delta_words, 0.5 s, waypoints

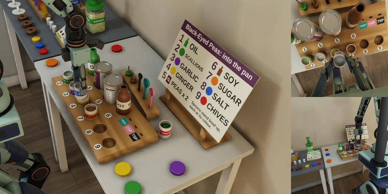R -199 810 988, 0 100 1, 50 1 -87, 45. Base. Camera 951, 3 65 76, 100 -5 0

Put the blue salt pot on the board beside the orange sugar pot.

R right 65 down 12 near 94 tipaway 0 close 4 B500500500
